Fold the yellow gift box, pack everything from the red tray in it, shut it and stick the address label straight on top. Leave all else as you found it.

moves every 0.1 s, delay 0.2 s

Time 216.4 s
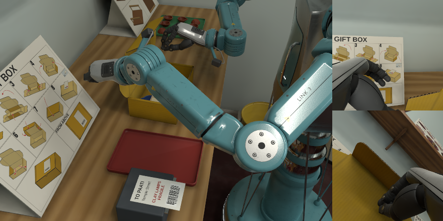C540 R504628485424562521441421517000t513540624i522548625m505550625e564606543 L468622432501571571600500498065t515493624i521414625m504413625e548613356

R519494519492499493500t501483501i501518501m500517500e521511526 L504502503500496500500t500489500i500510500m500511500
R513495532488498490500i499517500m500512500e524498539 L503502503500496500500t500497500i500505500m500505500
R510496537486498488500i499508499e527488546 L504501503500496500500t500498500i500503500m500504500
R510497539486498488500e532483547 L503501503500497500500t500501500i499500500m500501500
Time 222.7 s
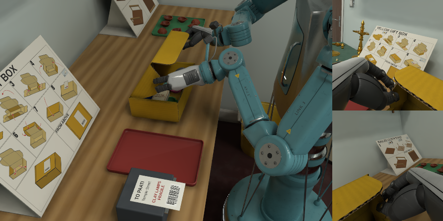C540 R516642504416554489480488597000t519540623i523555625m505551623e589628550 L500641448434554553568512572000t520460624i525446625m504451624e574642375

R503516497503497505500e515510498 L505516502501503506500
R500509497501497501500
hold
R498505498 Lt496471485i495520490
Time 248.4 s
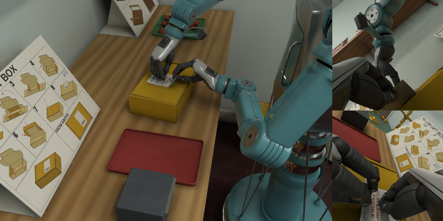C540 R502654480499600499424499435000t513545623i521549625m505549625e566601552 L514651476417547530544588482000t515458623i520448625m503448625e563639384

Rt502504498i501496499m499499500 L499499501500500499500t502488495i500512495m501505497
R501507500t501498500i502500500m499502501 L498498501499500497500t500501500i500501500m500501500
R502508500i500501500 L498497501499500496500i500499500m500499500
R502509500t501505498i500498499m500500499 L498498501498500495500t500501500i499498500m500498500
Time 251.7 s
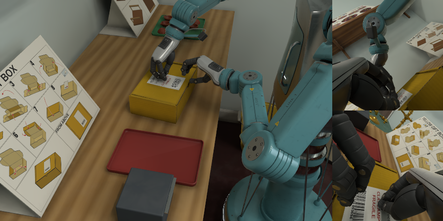C540 R502655480499600500424499435000t513547622i522546624m503549624e566601552 L522649469444569545553572456023t515472625i521434626m504434626e560627360

R517504495500497499500t502473503i500525501m500522501 L476491460493510494500e492449460
R517504495500497499500i499522500m501516501 L471491461490508491500e491447468
R517505494500497499500i499515499m501510500 L468491462488507489500e489445476
R517505494 L468491463487506489500
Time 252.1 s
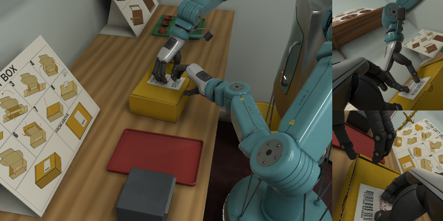C540 R508655478499600500426499433038t515520625i521572625m503574625e568602554 L514645452456576548549565442039t515481625i521426625m504426626e556606343

R514504496501497499500i500502500 L470491466487504490500
R511504497501496499500t502499500i500495501m501501501 L473492470488504490500e490456496
R509504498500495499500t502503500i500497501m500501501 L476493475490503491500e491463500
R505504499500491499500t502508499i500495500m500498500 L485494486e494476501
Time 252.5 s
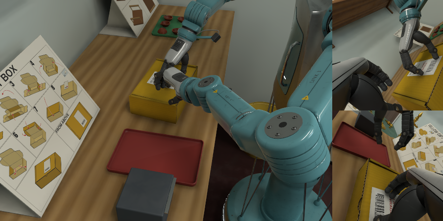C540 R513655476499600500428499430049t513518624i521583625m504581624e569603555 L502642437472589536553546428040t515481625i521426625m504426626e552586338

R501504501500488499500t502516497i500491499m500495500
R496504502500487499500t501519496i500488499m500493500
R492504504500489499500t501512497i500491499 L500501500
R486503507501492499500t499486502i501503501m500498501
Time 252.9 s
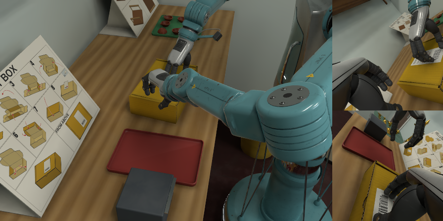C540 R514655476499600499438499422034t516528623i520576625m504579624e569601555 L497640432478593531554538425040t515481625i521426625m504426626e551580338

R481503509501496499500i501507501
R478503510501498499500i501509502m500503502
R477504510501498499500i500507501m500503502
R476504510501498499500t499496501m500503502e492496490
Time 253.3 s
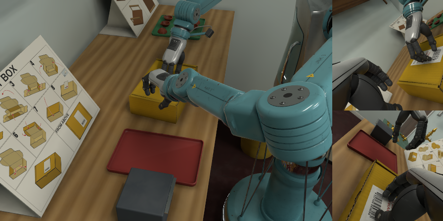C540 R508655478499600499446499416037t516522624i521574625m504574624e566600553 L498640432478593531554538425040t515481625i521426625m504426626e551580338

R476505510501498499500t499499500m499503501e491496489
R476505511501498500500i499501500m499504501
R479505510501498500500i500499500
R487505507m499504502
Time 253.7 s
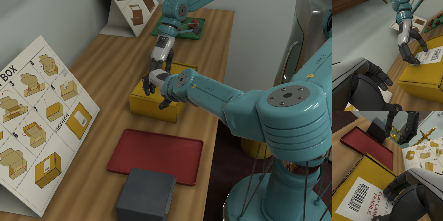C540 R499654481500600499449499414045t516517624i521580626m504574625e563598549 L498640432478593531554538425040t515481625i521426625m504426626e551580338

Ri500498499m499504501
R498506503
Ri499498499
Ri500499500
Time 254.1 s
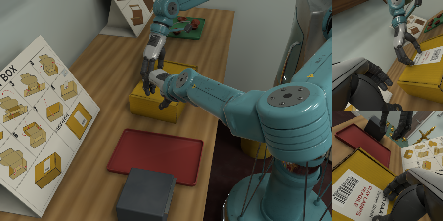C540 R494654483499600499450499413044t516517624i521577625m504576625e562598547 L498640432478593531554538425040t515481625i521426625m504426626e551580338

R499497503m500504502
R500484504
R504475509500502500500m500502501
R512474517499505501500m500498499
R520480528498509502500m500497498
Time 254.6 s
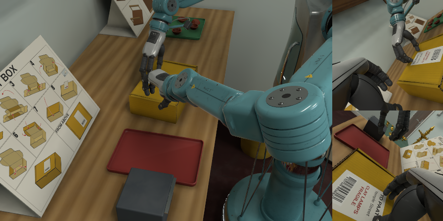C540 R495649484500600500450500414046t515517624i521577625m504580627e562595549 L497641432478593531554538425040t515481625i521426625m504426626e551580338

R527486538497511502500m500497499
R530490543497512502500e541492546
R531490545497513502500
R531490544496513502500
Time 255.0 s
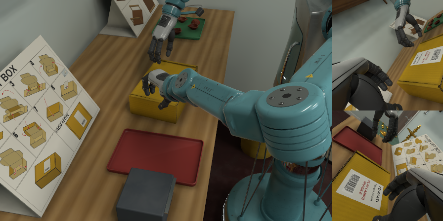C540 R505642499496600497437495422044t515517624i521577625m504577625e575592567 L497641432478593531554538425040t515481625i521426625m504426626e551580338

R532490544496513502500
R532491544497513502500
R531490544497513502500
R523493533498509502500
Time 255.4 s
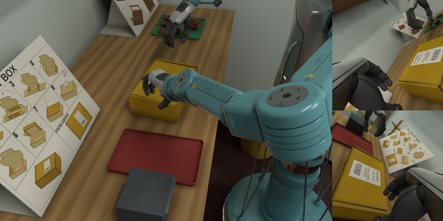C540 R518638517491599493424488436044t515517624i521577625m504576625e596589581 L497641432478593531554538425040t515481625i521426625m504426626e551580338

R511497516
hold
R499500499500500499500
hold
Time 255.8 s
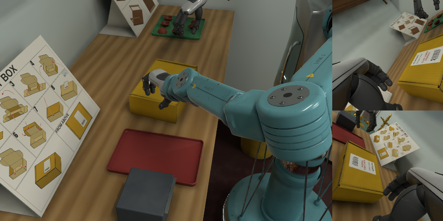C540 R524636526488599492419485443044t515517624i521577625m504576625e607586586 L497641432478593531554538425040t515481625i521426625m504426626e551580338

hold
hold
hold
hold
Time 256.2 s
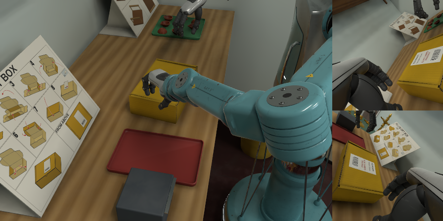C540 R524635526489599492419486443044t515517624i521577625m504576625e607586585 L497641432478593531554538425040t515481625i521426625m504426626e551580338

hold
hold
hold
hold
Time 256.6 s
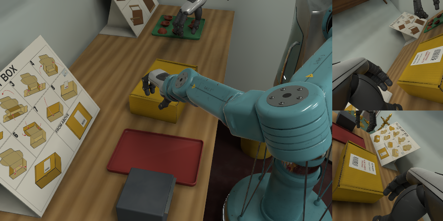C540 R524635526489599492419486443044t515517624i521577625m504576625e607586585 L497641432478593531554538425040t515481625i521426625m504426626e551580338

hold
hold
hold
hold
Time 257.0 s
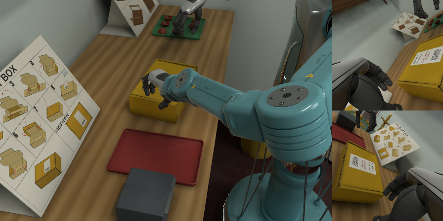C540 R524635526489599492419486443044t515517624i521577625m504576625e607586585 L497641432478593531554538425040t515481625i521426625m504426626e551580338

done
